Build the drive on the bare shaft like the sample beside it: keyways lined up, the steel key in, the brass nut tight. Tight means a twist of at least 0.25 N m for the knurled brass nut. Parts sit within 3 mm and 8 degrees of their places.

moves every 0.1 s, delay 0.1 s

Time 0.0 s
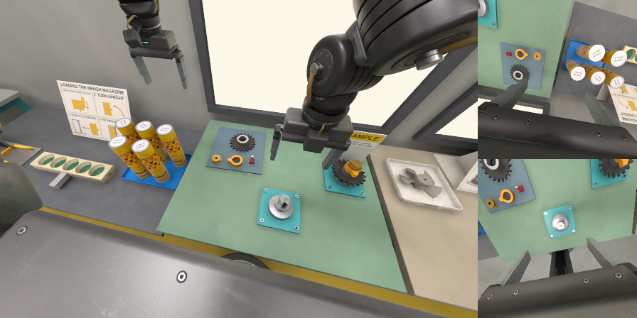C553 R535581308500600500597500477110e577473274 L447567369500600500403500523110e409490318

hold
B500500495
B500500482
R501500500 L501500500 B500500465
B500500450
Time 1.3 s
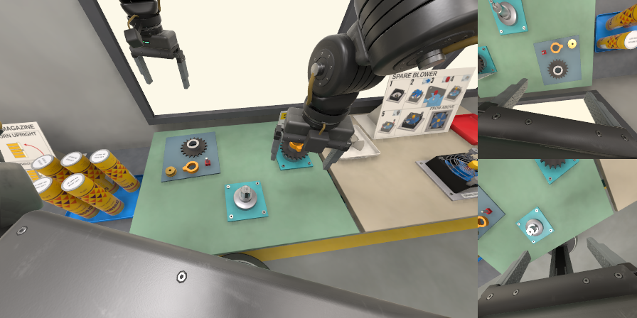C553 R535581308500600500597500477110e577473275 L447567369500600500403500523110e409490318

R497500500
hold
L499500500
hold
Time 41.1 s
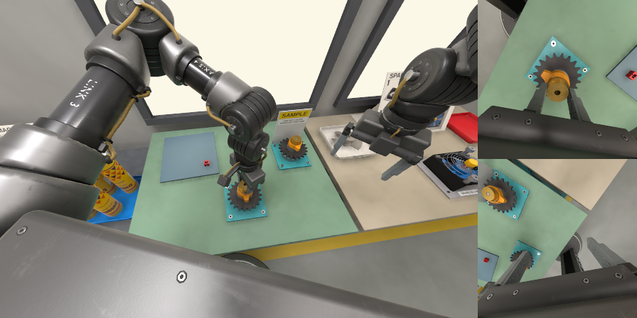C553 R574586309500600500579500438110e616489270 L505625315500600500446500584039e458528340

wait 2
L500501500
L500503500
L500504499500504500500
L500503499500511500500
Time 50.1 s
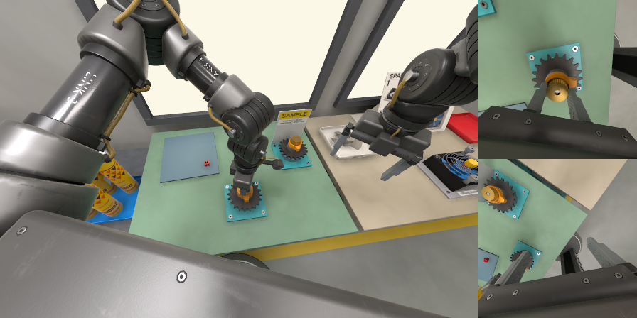C553 R574586309500600500579500438110e616489270 L505628315500600500462500407039e462521337

L500500499500563500500
L500500499500563500500e504493496
L500500499500563500500
L500500499500563500500
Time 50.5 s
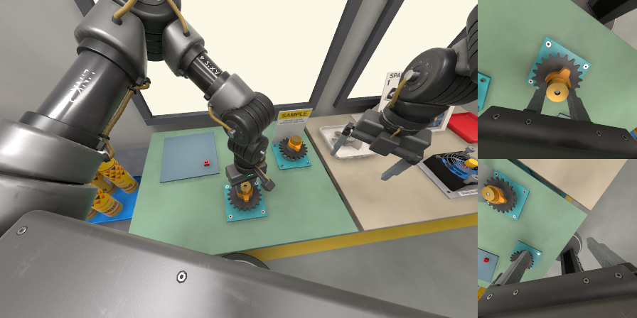C553 R574586309500600500579500438110e616489270 L505628315500600500405500470039e463518336

L500500499500559500500
L500500499500538500500
L500500499500516500500
hold
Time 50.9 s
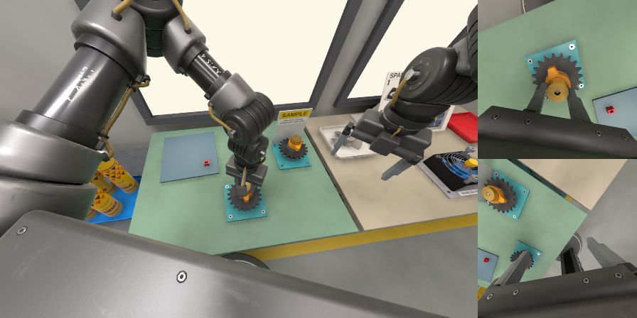C553 R574586309500600500579500438110e616489270 L505627315500600500408500540039e464517335

hold
L500500499500500500510
L500500499500500500509
hold
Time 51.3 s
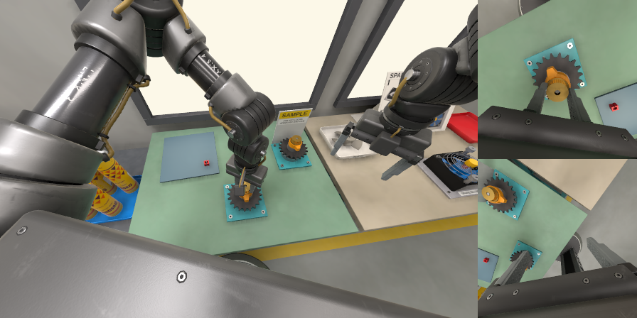C553 R574586309500600500579500438110e616489270 L505627315500600500411500546040e464517335

L499500500500499500500
L499499500500495500510e501497499
L500500500500475500500e500499500
L500500500500453500500
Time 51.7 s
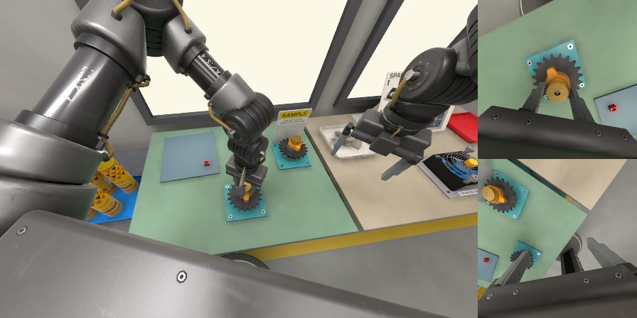C553 R574586309500600500579500438110e616489270 L505628315500600500409500541055e464517335

L500500500500440500500
L500499500500436500500e497504503
L500500500500436500500
L500500500500436500500
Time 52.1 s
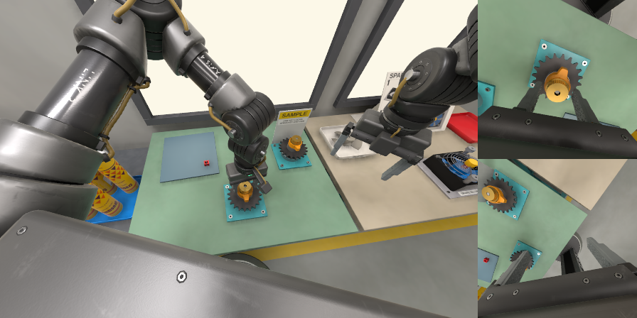C553 R574586309500600500579500438110e616489270 L505628314500600500408500461058e463519336

L500500500500437500500e497505502
L500500500501437500500
L500500500501437500500
L500500499500436500500
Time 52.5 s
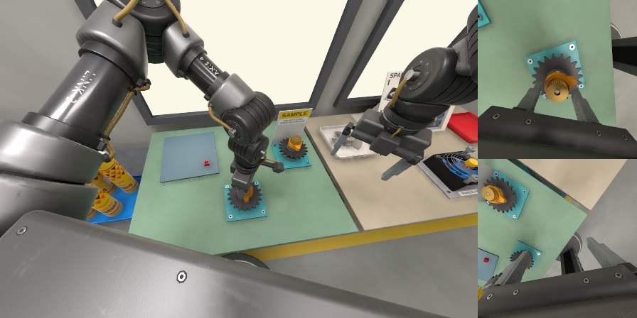C553 R574586309500600500579500438110e616489270 L505627315500600500471500404058e462520337

L500500500500436500500e497504503
L499500500500436500500
L500500500500436500500
L500500499500437500500e498504502
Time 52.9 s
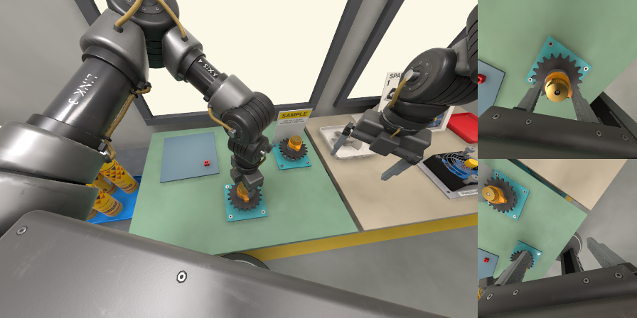C553 R574586309500600500579500438110e616489270 L505628315500600500556500417058e461523338

L500500500501437500500
L500500500501437500500
L500500500500437500500
L500500500500436500500e499504501
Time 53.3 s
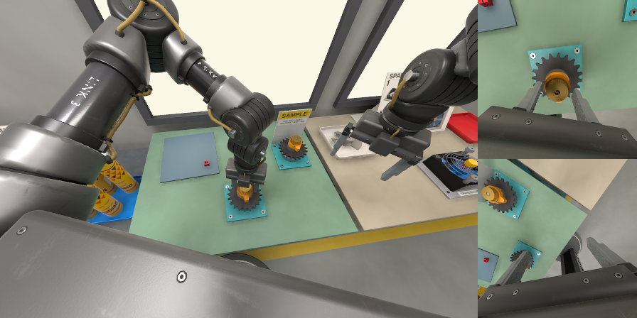C553 R574586309500600500579500438110e616489271 L505628315500600500600500491058e460525339

L500500500500436500500
L500500500500437500500
L500500500500437500500e498504502
L500500500500436500500
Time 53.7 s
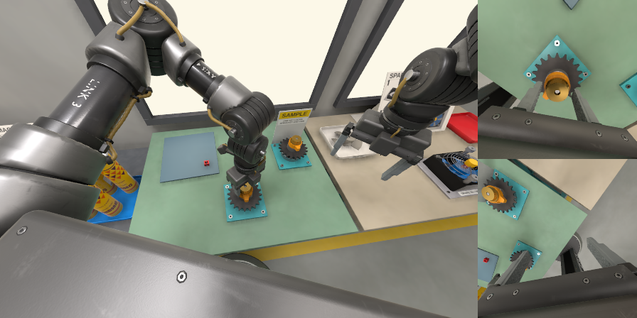C553 R574586309500600500579500438110e616489270 L505628315500600500570500571058e459527340

L500500500500436500500
L500500500500437500500e499504501
L500500499500437500500
L500500499500442500460
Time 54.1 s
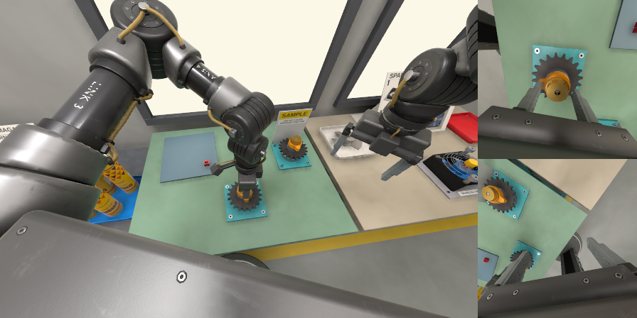C553 R574586309500600500579500438110e616489270 L505628315500600500489500599058e458529341

L499500499500465500460
L500500500500494500460
L500500500500527500460
L500500500500549500460e502494498
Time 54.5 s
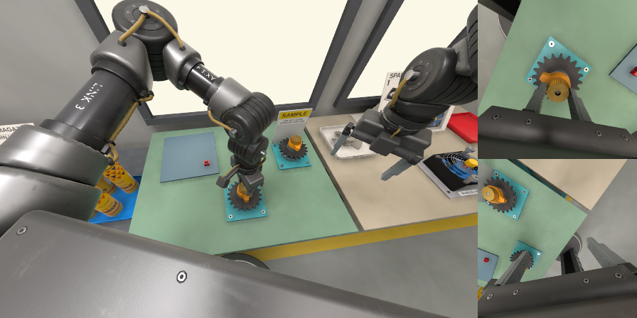C553 R574586309500600500579500438110e616489270 L505628314500600500451500587041e458531341

L500500499500561500500
L500500499499563500500
L500500499499563500500e501494498
L500500499500563500500
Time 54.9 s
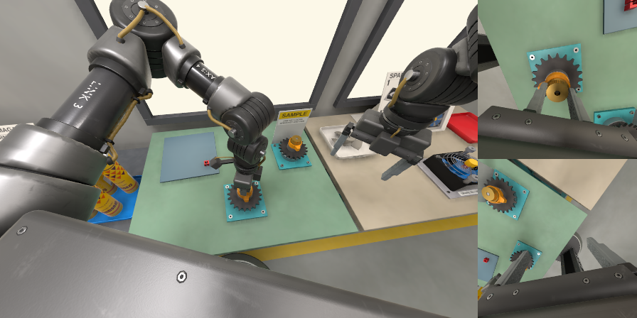C553 R574586309500600500579500438110e616489270 L505628315500600500535500594039e458529340

L500500499500563500500
L500500499500563500500
L500500499500563500500e502493498
L500500499500563500500
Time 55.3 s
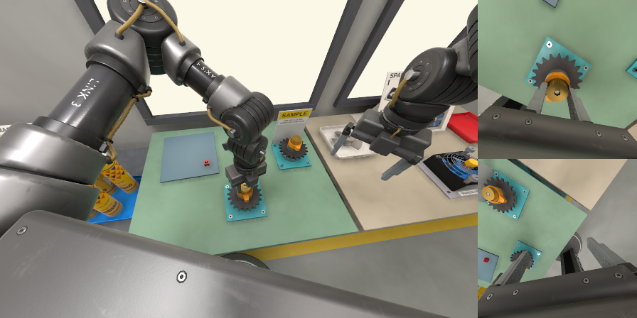C553 R574586309500600500579500438110e616489270 L505628315500600500594500533039e459527340

L500500499500563500500
L500500499500563500500
L500500499500563500500e504494497
L500500499500563500500
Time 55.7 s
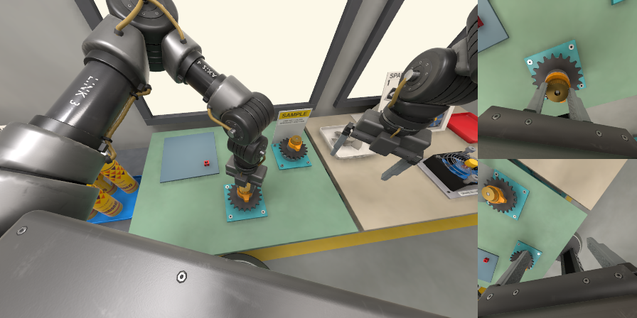C553 R574586309500600500579500438110e616489270 L505628315500600500586500449039e460525339

L500500499500563500500
L500500499500563500500
L500500499500563500500e505493496
L500500499500563500500
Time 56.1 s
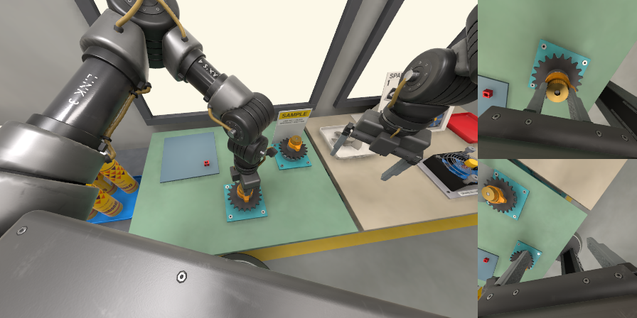C553 R574586309500600500579500438110e616489270 L505628315500600500516500401039e461523338

L500500499500563500500
L500500500500563500500
L500500500500563500500e503493497
L500500500500562500500
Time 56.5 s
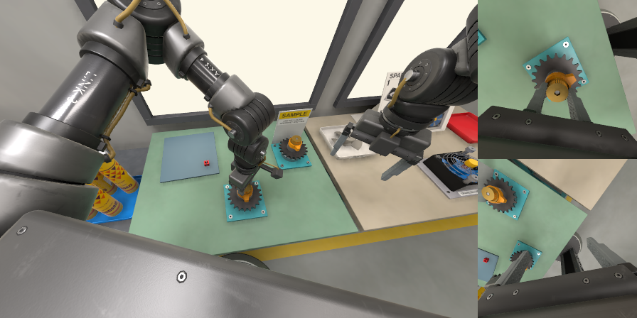C553 R574586309500600500579500438110e616489270 L505628315500600500434500425039e462521337

L500500500500562500500
L500500500500563500500
L500500500500563500500e504494496
L500500500500559500500
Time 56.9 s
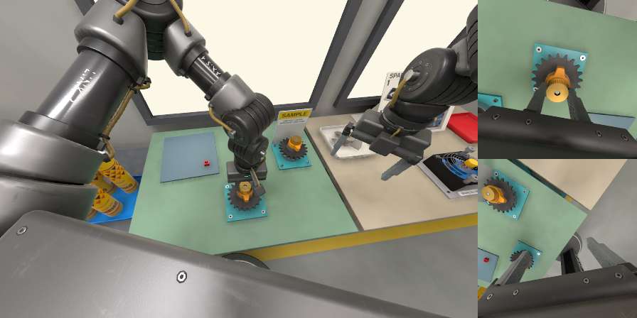C553 R574586309500600500579500438110e616489270 L505628315500600500400500502039e463519336

L500500500500538500500
L500500500500516500500
hold
hold
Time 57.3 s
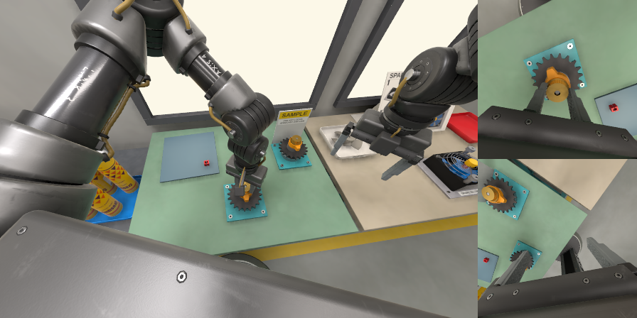C553 R574586309500600500579500438110e616489270 L505628315500600500411500546039e464517335

hold
L500499500500500500510
L500499500500500500509
hold
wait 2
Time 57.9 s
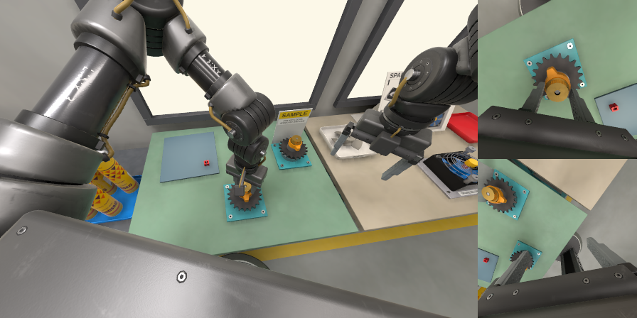C553 R574586309500600500579500438110e616489270 L505628315500600500411500546048e464517335

hold
L500501500500486500510
L500501500500463500500
L500500500500445500500e498503502
L500499500500438500500
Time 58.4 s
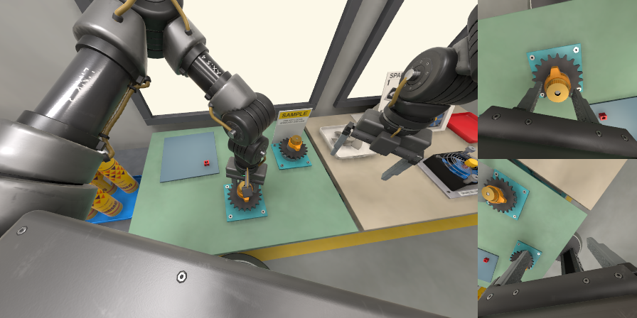C553 R574586309500600500579500438110e616489270 L505628315500600500401500515058e464518335

L500499499500437500500
L500500499500436500500
L499501500501436500500e499504502
L500500500501437500500
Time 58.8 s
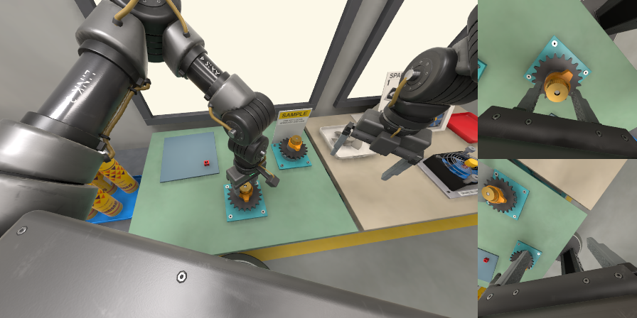C553 R574586309500600500579500438110e616489270 L505628314500600500425500433058e462520337

L500500500500436500500
L500500500500437500500
L500500500500437500500e498504502
L500500500500436500500
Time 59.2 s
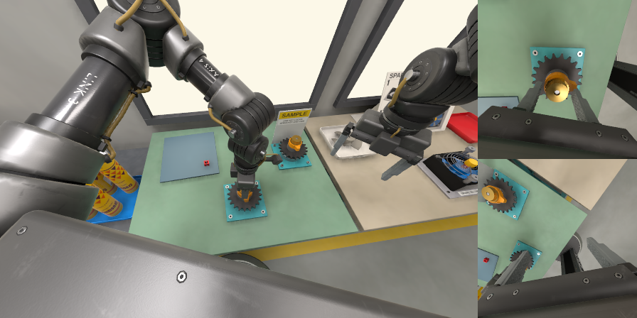C553 R574586309500600500579500438110e616489270 L505628315500600500504500400058e461522338

L500500500500436500500
L500500499500437500500e498505502
L500500500501436500500
L500500500501436500500
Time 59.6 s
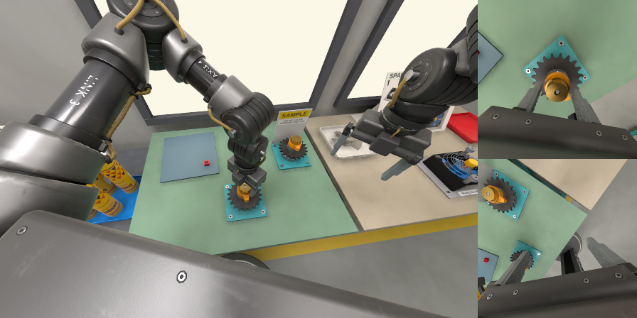C553 R574586309500600500579500438110e616489270 L505628315500600500580500440058e460524339

L500500500500437500500e498505502
L499500500500437500500
L500500500500437500500
L500500500500437500500e499504501
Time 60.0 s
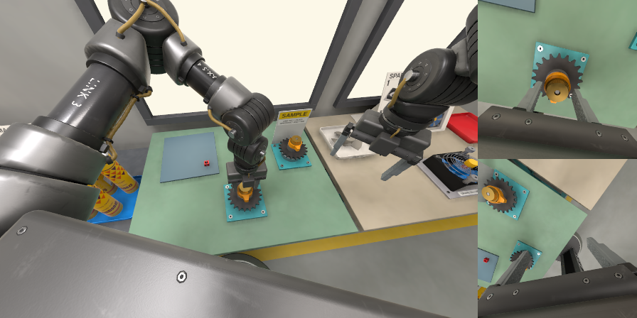C553 R574586309500600500579500438110e616489270 L505628315500600500599500513058e459526340

L500500500500436500500
L500500499500437500500
L500500499500436500500
L500500500500437500500e499503501
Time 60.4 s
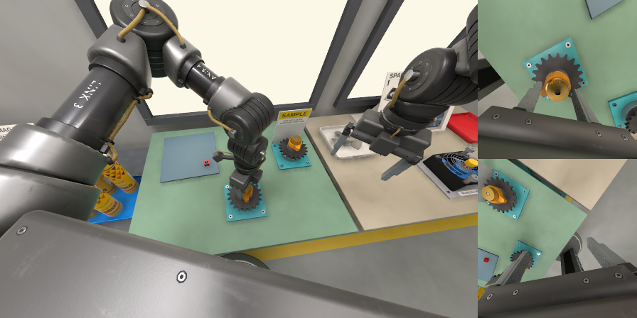C553 R574586309500600500579500438110e616489270 L505628314500600500543500590058e459528340

L500500500500436500500
L500500500500437500500
L500500500500451500460
L500500500500479500460
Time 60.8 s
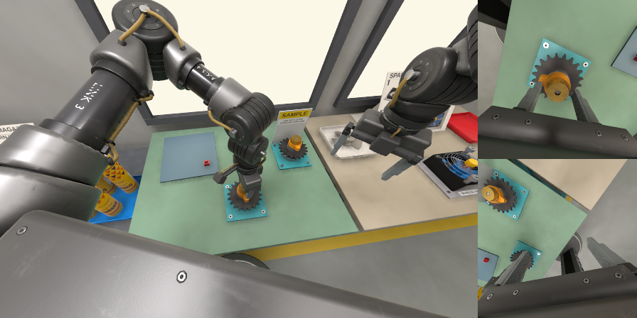C553 R574586309500600500579500438110e616489270 L505628315500600500458500591058e458530341

L499500500500511500460
L499500500500540500500e502494498
L500499500500556500460
L500499499500562500490
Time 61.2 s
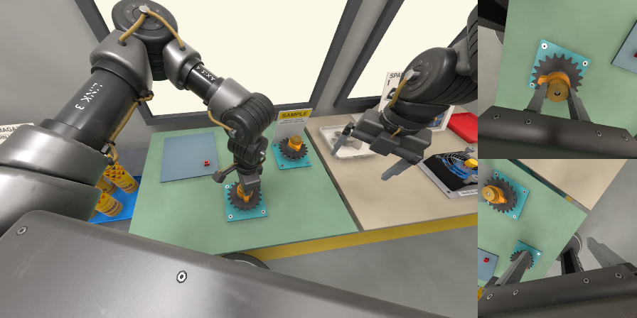C553 R574586309500600500579500438110e616489270 L505628315500600500481500598039e458530341

L500499499500563500490e502494498
L500499499500563500490
L500499499500563500500
L500499499500562500500e503494497
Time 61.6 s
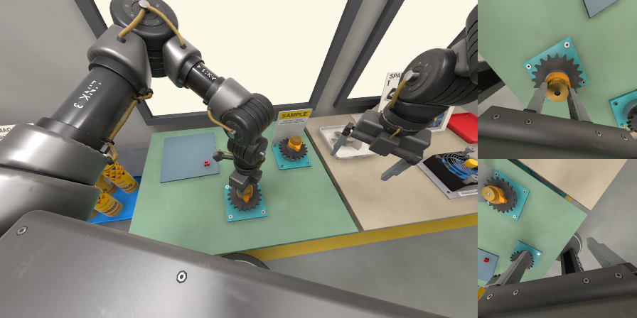C553 R574586309500600500579500438110e616489270 L505628315500600500563500577039e459528340

L500499499500563500500
L500499499500563500500
L500499499500562500500e503494497
L500499499500562500500
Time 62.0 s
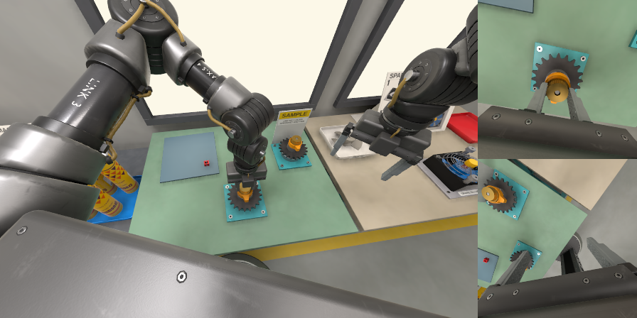C553 R574586309500600500579500438110e616489270 L505628315500600500600500501039e459526339

L500499499500563500500
L500499499500563500500
L500499499500563500500e504493497
L500499499500563500500
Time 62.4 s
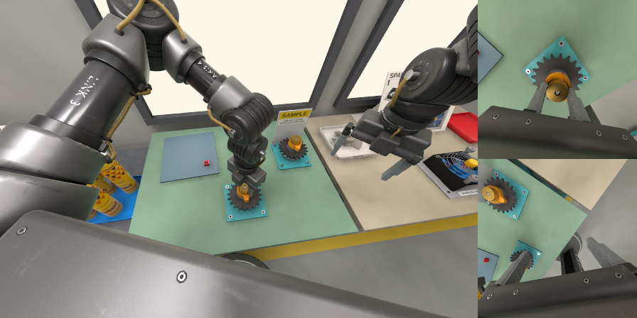C553 R574586309500600500579500438110e616489270 L505628314500600500565500424039e460525339

L500499499500562500500
L500499499500563500500e503494497
L500499499500563500500
L500499500500563500500
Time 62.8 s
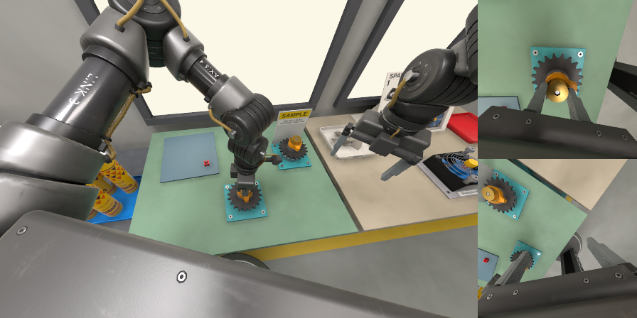C553 R574586309500600500579500438110e616489270 L505628314500600500483500401039e461522338

L500499500500563500500e502492497
L500499500500562500500
L500499500500562500500
L500499500500563500500
